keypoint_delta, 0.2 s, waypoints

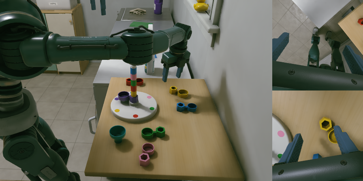R 153 481 842, -8 99 12, 87 1 49, 64. L -185 261 1115, 0 100 0, 52 0 -85, 110. Base. Camera 573, 0 55 84, 100 0 0

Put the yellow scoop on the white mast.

R542524490502500504502498503 L500500500 B500500500
